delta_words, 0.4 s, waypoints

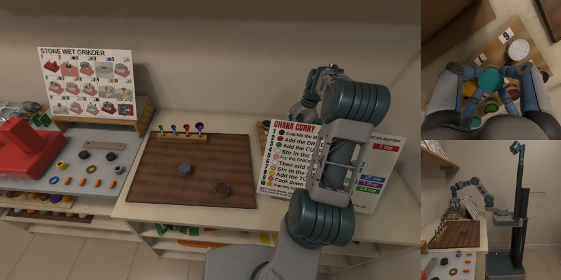R 377 608 595, 1 100 2, -4 -2 100, 52, tips 0 -35 157, 35 0 157, 0 36 157, -36 0 157. Base. Head 5 48. Camera 1567, 0 74 67, 100 0 0

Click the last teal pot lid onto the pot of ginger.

R left 2 down 12 near 7 tipaway 8 tipright 2 close 15t500506499i488501496m501488496r510501497 B500500500 E499500
